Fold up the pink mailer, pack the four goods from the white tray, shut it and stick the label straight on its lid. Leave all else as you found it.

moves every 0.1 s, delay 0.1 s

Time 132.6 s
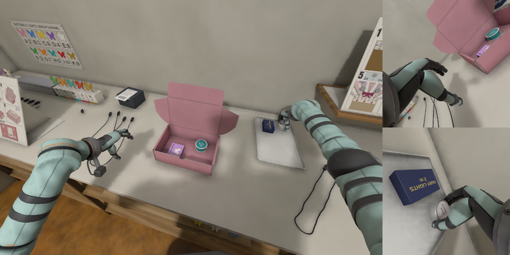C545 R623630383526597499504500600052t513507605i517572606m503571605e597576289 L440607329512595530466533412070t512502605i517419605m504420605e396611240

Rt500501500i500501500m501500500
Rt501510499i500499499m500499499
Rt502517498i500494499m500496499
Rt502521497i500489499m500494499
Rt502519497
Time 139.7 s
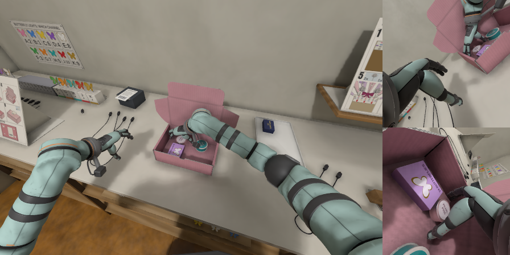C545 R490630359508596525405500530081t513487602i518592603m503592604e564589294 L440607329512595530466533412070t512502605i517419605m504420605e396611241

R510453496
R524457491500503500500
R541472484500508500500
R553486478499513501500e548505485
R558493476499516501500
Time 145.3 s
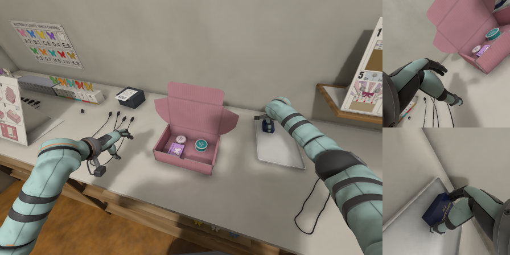C545 R604631383525597492530500595070t512499604i518580605m503581605e592579290 L440607329512595530466533412070t512502605i517419605m504420605e396611241

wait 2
R500480499
R497464497500499500500
R485467485500492500500
R472477471500485500500
R463484462500480500500e530507473
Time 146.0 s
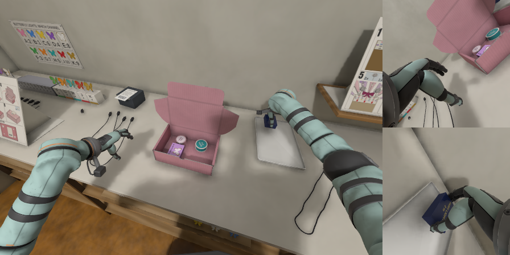C545 R601620381525597494526500597069t513499604i518580605m503581605e598578287 L440607329512595530466533412070t512502605i517419605m504420605e396611240

R458488458499478500500e527503475
R456490456498477501500
R456490456498476501500
R456489457499476501500
R457490456499476501500
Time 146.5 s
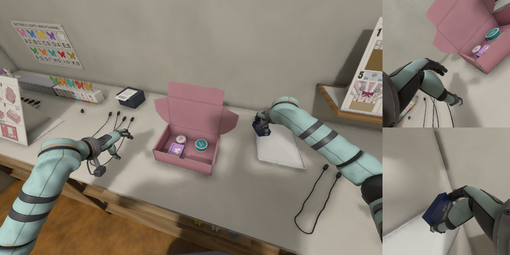C545 R579613360526596505485499599069t513499604i518580605m503581605e612580274 L440607329512595530466533412070t512502605i517419605m504420605e396611241

R459490454499476501500
R459490455499476500500
R455490460498475500500
R451492467498474501500
R445495479499472501500
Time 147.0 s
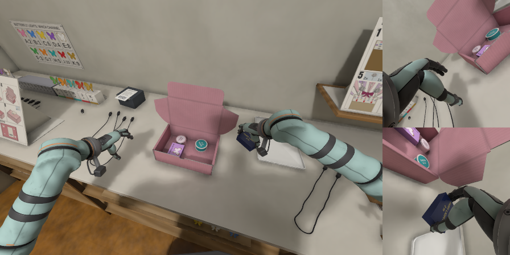C545 R555608338522596516443500582069t513499604i518580605m503581605e617579268 L439607329512595530466533412070t512502605i517419605m504420605e396611241

R440497491499470501500
R439498496499468501500e466512529
R440498496499467501500e463511528
R440497495500467501500e460508528
R444497495500470501500e460505526
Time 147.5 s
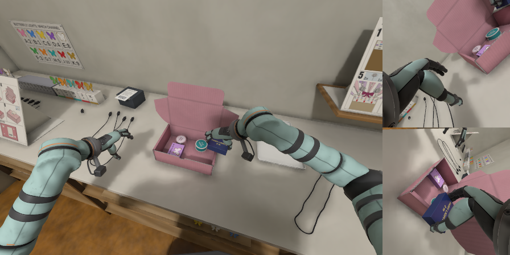C545 R524607332511597524408501539069t513499604i518580605m503581605e603583281 L440607329512595530466532412070t512502605i517419605m504420605e396611241

R465498496500482501500
R487498498500493501500
hold
hold
hold
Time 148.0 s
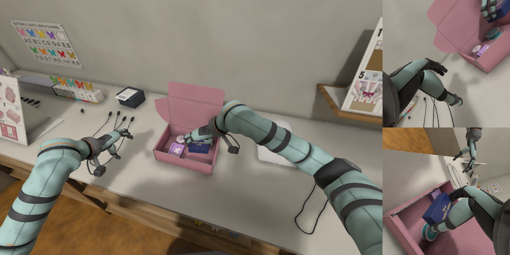C545 R509607331503597526401500511069t513499604i518580605m503581605e593584288 L440607329512595530466533412070t512502605i517419605m504420605e396611241

hold
R500499500
hold
R500499500
hold
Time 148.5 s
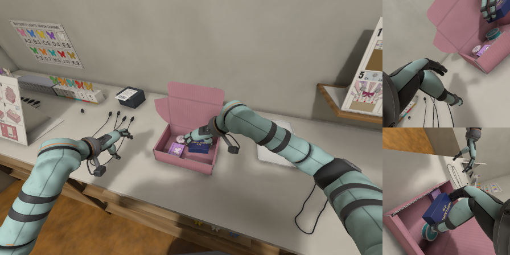C545 R509607332503597526401500511069t513499604i518580605m503581605e592585288 L440607329512595530466533412070t512502605i517419605m504420605e396611241

hold
B500501499
B501507491
B503519476
B506531460
Rt500521500i500485501 B508542447
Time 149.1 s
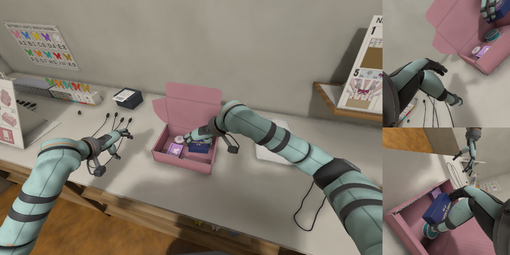C545 R508607332502597526401499511069t513499604i518580605m503581605e590585288 L439606329512595530466532412070t512502605i517419605m504420605e394611241

B509549439
B510551434
B510550436
B509545442
B507537453
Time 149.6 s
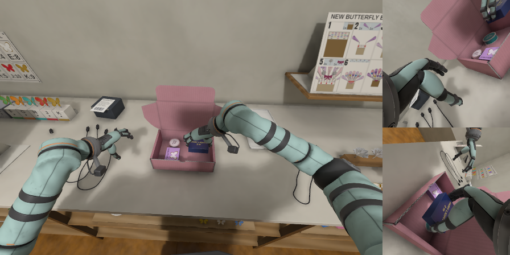C545 R509607332503597526401500511069t512499604i518580605m503581605e593585288 L440607329512594530466533412070t512502605i517419605m504420605e397611241

B505526468
B502512485
hold
hold
hold
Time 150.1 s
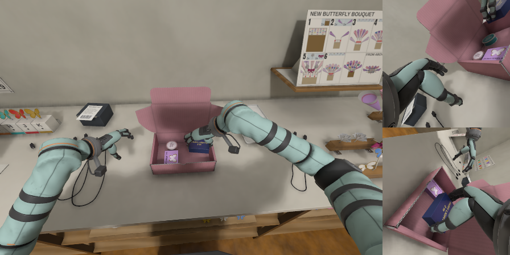C545 R509607332503597526401500511069t512499604i518580605m503581605e594585287 L441607329512595530466533412070t512502605i517419605m504420605e397611241

hold
hold
hold
hold
hold
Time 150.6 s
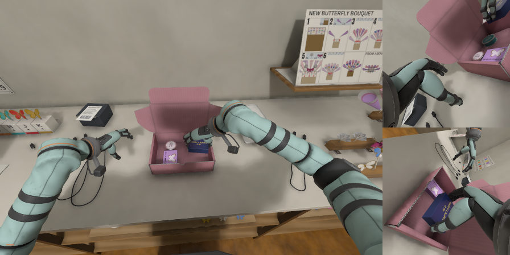C545 R508607332503597526401500511069t512499604i518580605m503581605e593585288 L440607329512595530466533412070t512502605i517419605m504420605e396611241

R493517504500491500500
R485536508500483500500
R489543506500487500500
R497541501
R500530498
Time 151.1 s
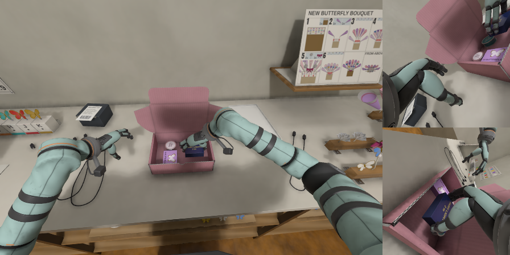C545 R504620335499597525400500494069t512499604i518580605m503581605e587591287 L440607329512595530466533412070t512502605i517419605m504420605e396611241

R501517498
R501509498
R501505499
hold
hold
